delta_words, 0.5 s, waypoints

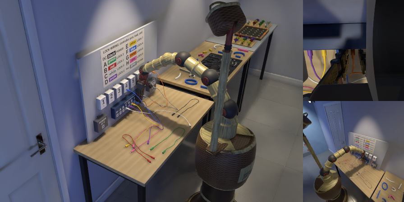R -79 1341 2139, -13 99 8, 52 0 86, 26. Base. Camera 1453, 1 54 84, 100 -1 0

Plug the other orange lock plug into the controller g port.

R right 23 up 24 near 14 tipaway 0 close 1 B500500500
